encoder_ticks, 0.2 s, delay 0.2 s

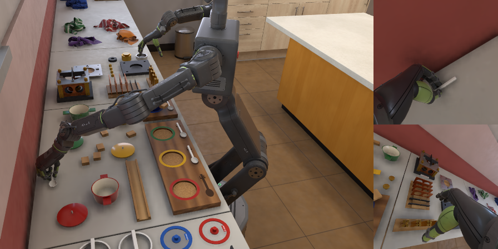R joints 66 91 -69 134 61 -62 50, 388 -335 226, -1 0 -100, 100 0 -1, 96, tips 15 -12 123, 21 106 124, 4 106 125, -13 107 122, -28 104 102. L joints 72 48 -105 58 56 -37 67, 602 460 15, -1 0 -100, -86 -51 1, 5, tips 15 -35 124, 24 -55 126, 6 -55 126, -10 -40 64, -21 -39 58. Torso joints 456. Base. Camera -30 1344 936, 10 -82 -56, -99 -15 4
2802,3079,1265,3570,2745,1338,2620,96,15,-12,123,21,106,124,4,106,125,-13,107,122,-28,104,102,2869,2599,849,2706,2683,1627,2816,5,15,-35,124,24,-55,126,6,-55,126,-10,-40,64,-21,-39,58,456,0,0,2048

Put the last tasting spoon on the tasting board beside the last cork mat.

2802,3080,1265,3571,2745,1338,2620,96,15,-12,123,21,106,124,4,106,125,-13,107,122,-28,104,102,2878,2614,850,2734,2688,1618,2803,0,16,-45,122,24,-52,124,6,-50,124,-10,-40,60,-20,-40,55,456,0,0,2048
